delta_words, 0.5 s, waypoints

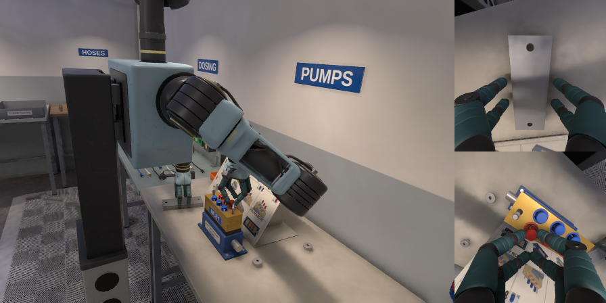R 49 444 822, 0 100 0, -90 0 43, 12, tips 18 -12 131, 19 16 131, -19 6 128, -19 -7 128. L -156 580 1042, -1 100 0, -28 0 96, 67, tips 18 42 131, 19 -42 131, -19 -42 131, -19 42 131. Base. Camera 1410, 2 32 95, 100 -5 0

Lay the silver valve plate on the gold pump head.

R down 2 close 12t500527485i500460472m500470478r500530478 L right 1 down 14 tipaway 0 close 51t500473495i500537491m500537491r500463491 B500500500
